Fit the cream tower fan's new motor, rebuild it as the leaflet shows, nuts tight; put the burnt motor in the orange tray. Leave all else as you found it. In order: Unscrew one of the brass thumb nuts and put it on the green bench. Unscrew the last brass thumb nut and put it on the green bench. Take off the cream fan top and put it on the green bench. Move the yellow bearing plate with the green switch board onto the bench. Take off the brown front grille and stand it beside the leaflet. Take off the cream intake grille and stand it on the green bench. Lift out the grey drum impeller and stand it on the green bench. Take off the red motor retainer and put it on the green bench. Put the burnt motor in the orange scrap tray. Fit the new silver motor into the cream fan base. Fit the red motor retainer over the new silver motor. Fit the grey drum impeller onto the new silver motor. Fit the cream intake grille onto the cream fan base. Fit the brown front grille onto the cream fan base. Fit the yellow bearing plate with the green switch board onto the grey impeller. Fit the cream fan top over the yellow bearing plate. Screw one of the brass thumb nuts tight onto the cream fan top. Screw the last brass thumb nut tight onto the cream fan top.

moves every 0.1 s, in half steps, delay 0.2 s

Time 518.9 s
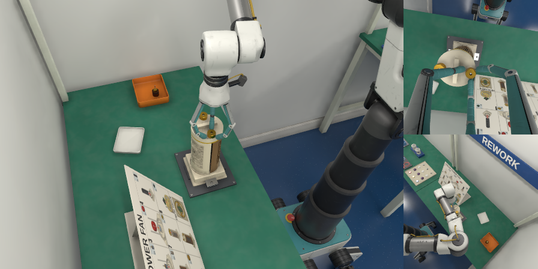C551 R509686399500600500507500400030t500479699i518511699m481511699e524591487

R503498499502360501500
R503498499500360500500
R503498499500360500500
R503498499500360500500e501490503
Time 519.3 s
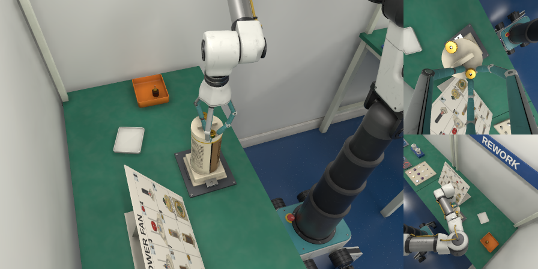C551 R509686399499600500578500438030t500478700i518511699m481511700e524590486

R503498499500360500500
R503498497500358500500
R503498497499358502500e502492505
R503496499499358502500
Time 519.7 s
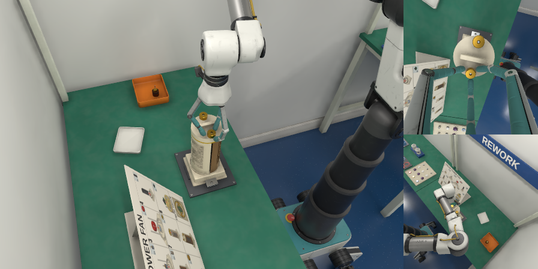C551 R509686399500600500599500514031t500478700i518511699m481511700e524589486

R502498501499360502500i503500501
R502498501500368500500e501494503
R503500499500406500500i505500502
R503498499500448500500
